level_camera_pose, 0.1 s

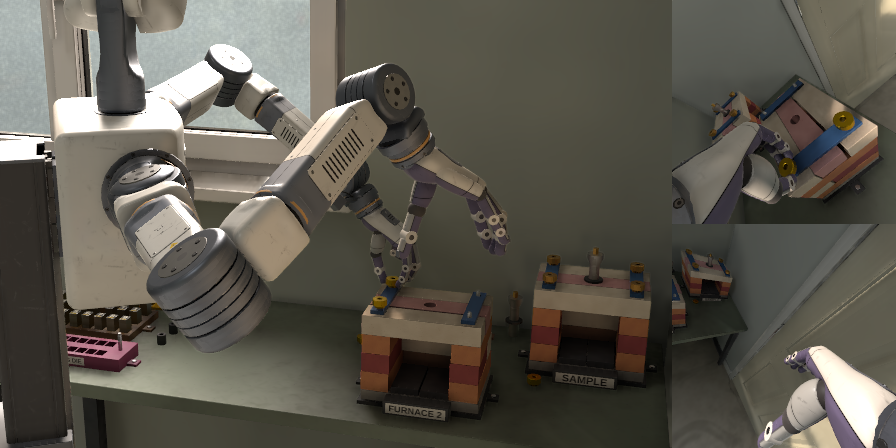R 143 405 1204, 0 100 0, 96 0 27, 96, tips 15 -12 123, 21 106 124, 4 106 125, -13 107 122, -28 104 102. L 115 691 1850, 0 100 0, -93 0 37, 20, tips 15 -29 124, 24 -64 125, 6 -64 125, -10 -42 56, -22 -42 51. Base. Camera 896, 0 30 95, 100 0 0
R536601551500600500596500527096t500500500i500500500m500500500r500500500l500500500 L529673713500600500407500537020t500500500i500500500m500500500r500500500l500500500 B500500500

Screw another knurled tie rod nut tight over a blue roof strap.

L529673712500600500416500554005t502483494i498509497m500507497
